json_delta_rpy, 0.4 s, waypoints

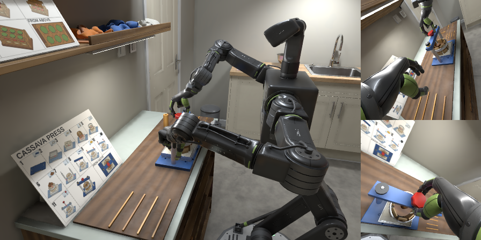R 465 -7 227, -1 2 -100, 98 -20 -1, 41, tips 15 17 124, 24 73 125, 6 73 125, -10 42 56, -22 42 51. L 389 334 239, 15 -21 -97, -56 79 -26, 41, tips 15 -19 124, 24 -74 126, 6 -75 126, -10 -40 66, -22 -39 60. Base. Camera 164 1076 699, 24 -88 -40, -96 -27 0

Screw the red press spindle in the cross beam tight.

{"right": {"position": {"x": 0.7, "y": -0.6, "z": 0.0}, "rotation": {"roll": 0.0, "pitch": -0.1, "yaw": -40.2}, "grip": 0.28, "thumb": {"thumb_x": -0.2, "thumb_y": 2.5, "thumb_z": 0.1}, "index": {"index_x": -0.1, "index_y": -1.5, "index_z": 0.0}, "middle": {"middle_x": 0.0, "middle_y": -1.1, "middle_z": 0.2}, "ring": {"ring_x": -0.2, "ring_y": 0.2, "ring_z": -0.1}, "little": {"little_x": 0.7, "little_y": -0.8, "little_z": 0.4}}, "left": {"position": {"x": 0.7, "y": 0.2, "z": -0.2}, "thumb": {"thumb_x": -0.1, "thumb_y": 0.1, "thumb_z": 0.0}, "index": {"index_x": 0.0, "index_y": -0.1, "index_z": 0.0}, "middle": {"middle_x": 0.0, "middle_y": -0.1, "middle_z": 0.0}, "little": {"little_x": 0.2, "little_y": -0.1, "little_z": 0.0}}, "base": {"forward": 0.0, "left": -0.1, "turn_left": 0.0}}
